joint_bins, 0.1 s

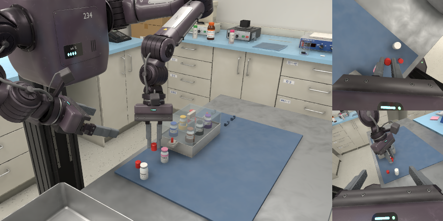R joints -20 59 24 137 -67 20 -120, 351 -144 1072, 19 84 -51, 95 -28 -11, 110. L joints 101 27 -114 119 -54 -10 -58, 402 8 947, 17 -25 -95, -83 -56 -1, 17. Torso joints 775. Base. Camera 868 -600 1420, -52 74 -43, 82 57 0

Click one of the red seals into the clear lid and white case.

128 128 128 128 128 128 127 255 136 143 126 135 128 137 115 25 129 128 128 128
